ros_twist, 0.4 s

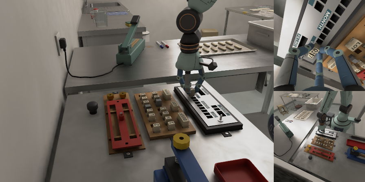R 324 -178 43, -7 -2 -100, 99 11 -8, 11, tips 0 -26 149, 6 4 144, -6 4 144. Base. Camera 560 527 420, -6 -89 -46, -100 8 -3

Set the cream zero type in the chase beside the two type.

twist: {linear: {x: 0.001, y: 0.000, z: -0.024}, angular: {x: 0.00, y: 0.00, z: 0.00}}
gripper: {position: 0.000}
thumb: {thumb_x: 0.000, thumb_y: 0.000, thumb_z: 0.000}
index: {index_x: 0.000, index_y: 0.000, index_z: 0.000}
middle: {middle_x: 0.000, middle_y: 0.000, middle_z: 0.000}
cmd_vel: {linear: {x: 0.000, y: 0.000}, angular: {z: 0.000}}
